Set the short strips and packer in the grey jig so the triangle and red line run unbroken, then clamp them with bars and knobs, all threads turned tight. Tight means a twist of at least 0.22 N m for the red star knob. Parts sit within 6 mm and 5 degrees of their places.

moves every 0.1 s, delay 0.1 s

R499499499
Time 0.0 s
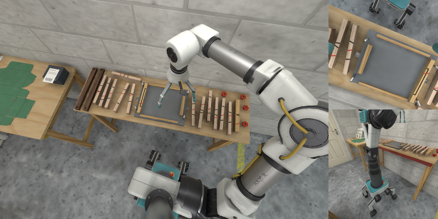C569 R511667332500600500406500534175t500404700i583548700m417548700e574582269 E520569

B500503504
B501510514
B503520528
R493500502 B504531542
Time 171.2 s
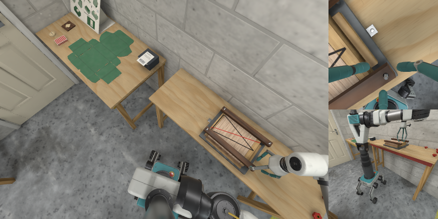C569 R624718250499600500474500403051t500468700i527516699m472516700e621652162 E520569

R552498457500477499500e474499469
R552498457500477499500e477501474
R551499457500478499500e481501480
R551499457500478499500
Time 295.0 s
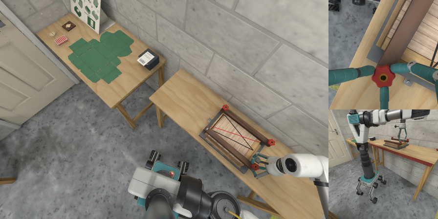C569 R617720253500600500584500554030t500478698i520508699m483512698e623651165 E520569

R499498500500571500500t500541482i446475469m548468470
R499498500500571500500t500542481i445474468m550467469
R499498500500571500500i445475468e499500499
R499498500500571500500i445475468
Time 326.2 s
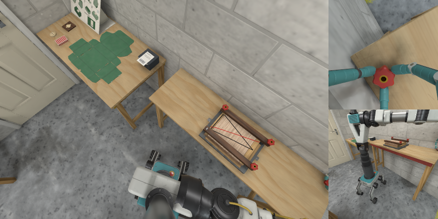C569 R726741232506600507403504523030t500480698i519510699m481513699e636659195 E520569

Rt500531487m543473476
Rt500532487i456477476m544472475
Ri455476476m545471475
Rt500533487i454476475m546471474
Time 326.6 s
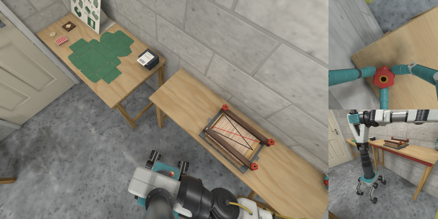C569 R726741232506600507403504523029t500481697i518511698m481512699e636659195 E520569

Rt500534486i453475474m547470472
Ri452475474m548470472
Rt500535485i451475472m549469470
R497498500t500536485i450474472m550469470
Ri449474471m551468469
R497495499t500537483i448473469m552467467
R497484499i447473469m553467467
R496470498
R496456498t500537484m552468468
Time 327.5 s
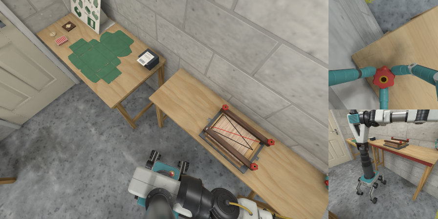C569 R725738232506600507403504523029t500481697i518511698m481512699e636659194 E520569

R495448498
R495443498500499500500
R491444500499495500500
R479454506498484499500
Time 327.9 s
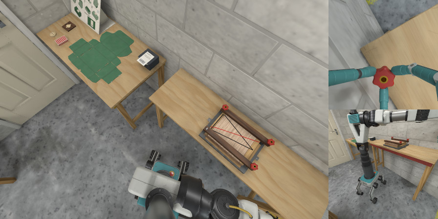C569 R724718231506600507402504521029t500481697i518511698m480513699e636656193 E520569

R465468513497471498500
R455482518497460497500e490495471
R450491521497454497500e490496473
R448497523497452498500e490499476
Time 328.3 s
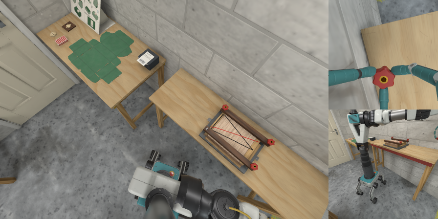C569 R711710237507600506403508479029t500481697i518511698m480513699e632653183 E520569

R447499524497452499500t500536485i447474469m553468467
R447499524497452499500
R448499523497452499500
R448499523497452498500
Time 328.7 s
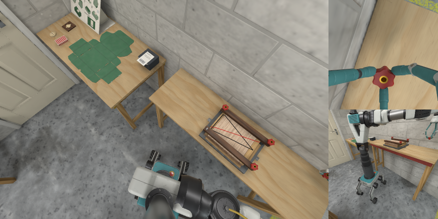C569 R693710246507600505431508428029t500481697i517511698m480513699e629652176 E520569

R448499523497452498500
R447499523497452499500
R448498523497452499500
R448499523497452499500e500502500
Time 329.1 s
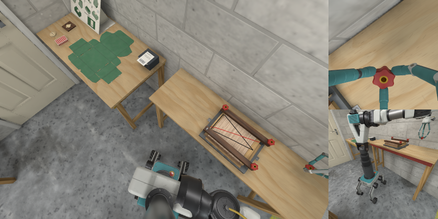C569 R678710253507600505476506403029t500481697i517511698m480513699e627650173 E520569

R448498523498452499500e501505501
R448498523498452499500
R449498523497452498500
R448499523497452498500i446475468m553468466
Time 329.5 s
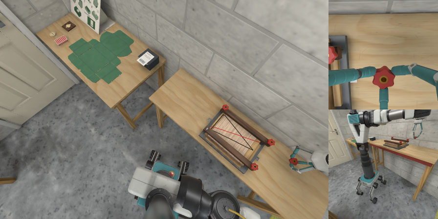C569 R660710261506600505534503406029t500481697i517511698m480513699e628651173 E520569

R448499523497452498500
R448499523497452499500
R449498523497453499500t500535486i448473469m555470466
R449499523497453499500i452471471m558473466
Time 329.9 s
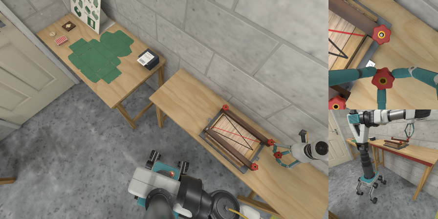C569 R640710270506600504585497447030t500481697i511515697m474508699e631652180 E520569

R449498523497452499500i457469473m562476465
R448499523497452499500i459467474m563478465
R448499523497452499500t499535486i459467473m564479465
R448499523498452499500
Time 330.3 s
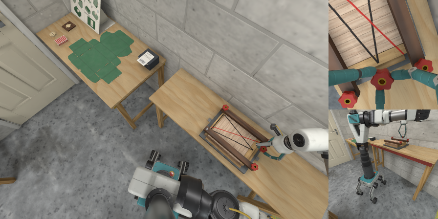C569 R622710278505600504600495503029t500481697i513514698m476510699e636655191 E520569

R448498523498452499500
R448498523498452498500t499535486i451471470m560472463
R448498523497452498500t499534487i443476468m552466466e508508548
R448499523497452499500t500530488i435491468m537456469
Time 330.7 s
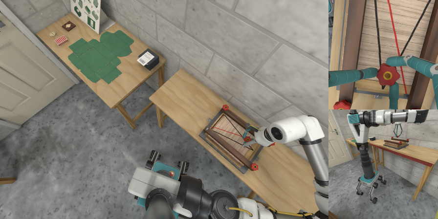C569 R605710287505600504581493558024t500501691i499478685m530515678e639659208 E520569

R448499523497452499500t500522491i469503490m500468499
R448499523497452499500t500509500i482504498m499485505
R450499522498454499500t500472516i520526520m463506524
R464499515499468499500t500478514i517524517m467504520
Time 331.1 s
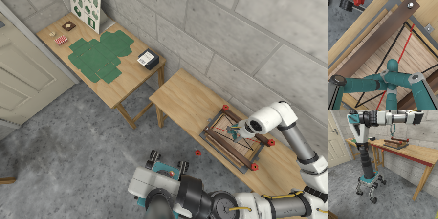C569 R587710295505600503535495594031t500514689i488479687m528498684e639662229 E520569

R481499507499484500500t500482510i510520511m474502514
R494499501500495500500t500508497i478502492m505487495
R499499499t500511494i475500489m508485492
Rt500501500i489508498m494493501
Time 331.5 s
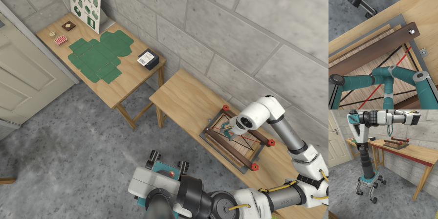C569 R583710297505600503521496598013t500506694i498485694m518501692e639662234 E520569

Rm493493502
Rt500494503i496512502m487497505
Rt500491504i501514503m483499506
Rt500491504i501514503m483499506
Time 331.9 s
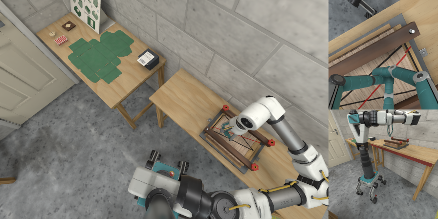C569 R583710297505600503521496598010t500505696i501487696m516502693e639662234 E520569

hold
Ri500514503
Rt500491503m483499506
hold
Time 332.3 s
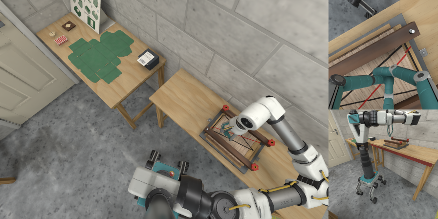C569 R583710297505600503521496598009t500504696i501487696m515502693e639662234 E520569

hold
hold
hold
hold
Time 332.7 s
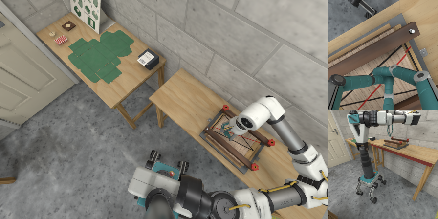C569 R583710297505600503521496598009t500504696i501487696m515502694e639662234 E520569

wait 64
R508498492500503500500i504508503m486503506
R520496484500507500500t500487503i508510503m482505506
R535495473500511501500t500476504i518516504m471511507
R544493466500514501500t500469503i524522503m464515505
R550493462500515501500t500475501i517523501m472509501
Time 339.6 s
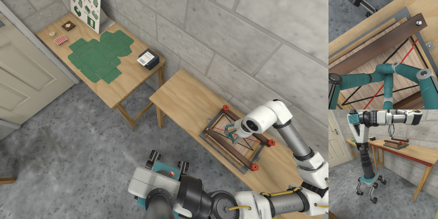C569 R591709291504600503529496595015t500485700i515498700m493510700e640660218 E520569

R552493460500516501500
R552493460500516501500m493500500
R551492461500517501500
R551493461499517501500
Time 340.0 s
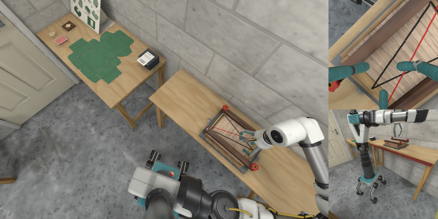C569 R609707277503600502547497588052t500467700i528516700m472516700e636655192 E520569

R552493461499517501500e479488445
R552493461499516501500
R552493461500516500500
R552493461500516500500
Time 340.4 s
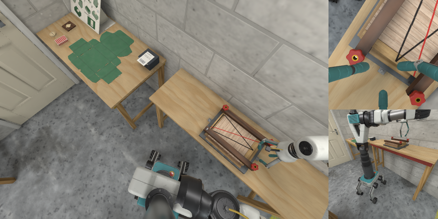C569 R626705265501600501563498578052t500467700i529516700m472516700e631652178 E520569

R551493461499516500500
R551493461499516500500
R549493463499516500500e487496481
R541494468499513500500
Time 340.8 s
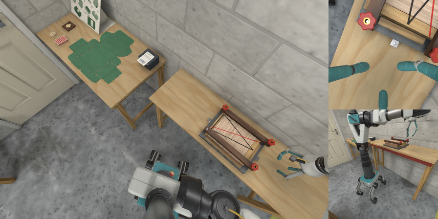C569 R644703252500600501577499564052t500467700i529516700m472516700e624648166 E520569

R531495476499510500500
R517496486
R507497494500503499500
hold
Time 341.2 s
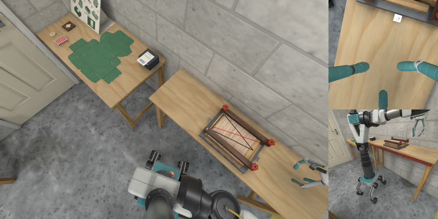C569 R657702242499600500585501553052t500467700i529516700m472516700e621647163 E520569

hold
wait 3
R499499500
hold
hold
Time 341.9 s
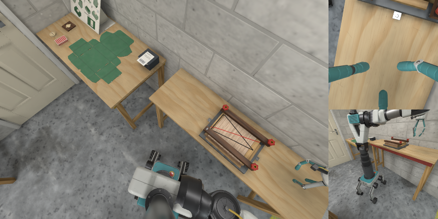C569 R657702242500600500585500553052t500467700i529516700m472516700e621647162 E520569

hold
E498500
E483500
E455500
E421500
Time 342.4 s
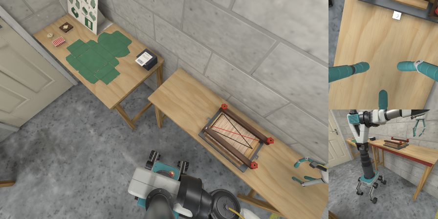C569 R657702248500600500583500556052t500467700i529516700m472516700e623647167 E518569

E390500
E371501
E365501
E375501
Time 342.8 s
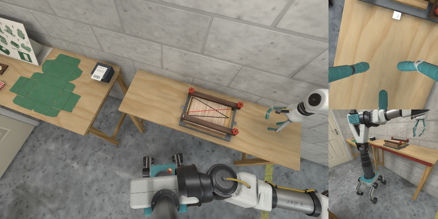C569 R629702327500600500543500590052t500467700i529516700m472516700e641647240 E487569

E398500
E433500
hold
hold
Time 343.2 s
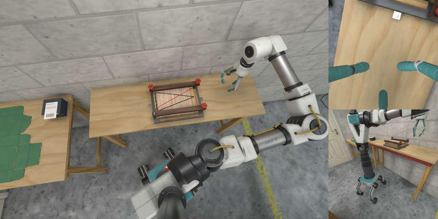C570 R589702366500600500509500600052t500467700i529516700m472516700e631647289 E466569

hold
hold
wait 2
R507499489500503502500
R516499478499507504500
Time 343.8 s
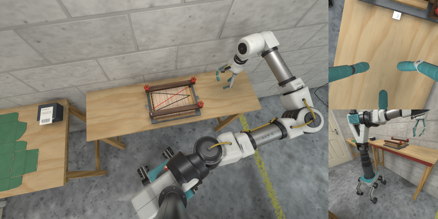C570 R587702368500600500507500600052t500467700i529516700m472516700e630647291 E466569

R528499463498511506500e512498452
R535499453498514508500e512501440
R539499448497515509500e510504434
R540500446497516509500
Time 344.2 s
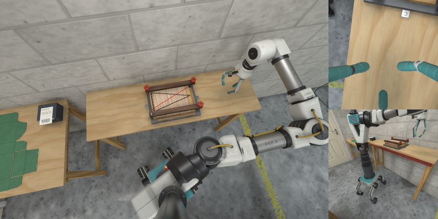C570 R595702357494600499518502598052t500467700i529516700m472516700e633646277 E466569

R540500446496516509500
R540500447495516509500
R540500447494516509500e496507447
R540500447494516508500e494509453
